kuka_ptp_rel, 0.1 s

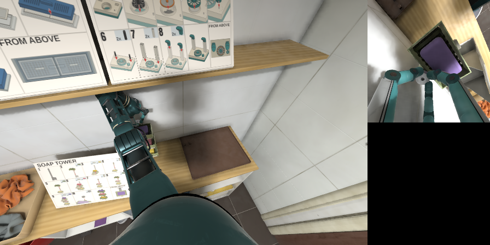R joints -35 63 46 -41 -103 -106, 589 272 1117, -2 -1 -100, -63 78 1, 16, tips 0 -21 150, 3 2 149, -21 12 151. Torso joints 786. Base. Head 1 49. Camera 102 -1 1679, 66 1 -75, 2 -100 0

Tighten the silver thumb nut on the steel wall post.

PTP_REL {A1 -0.14, A2 -0.49, A3 1.10, A4 -0.25, A5 -0.87, A6 0.28}
GRIP(16.7)
